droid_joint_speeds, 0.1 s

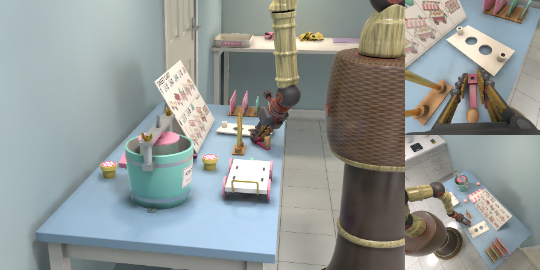R joints 5 28 82 76 -128 46 8, 419 -190 31, 32 -60 -73, -89 -46 0, 25. Torso joints 397. Base. Camera 543 1639 662, 4 -94 -33, -100 -5 0

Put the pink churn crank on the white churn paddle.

[0.00, -0.23, -0.02, 0.22, 0.03, -0.02, -0.04, 1.00, 0.000, 0.000, 0.000, 0.00]
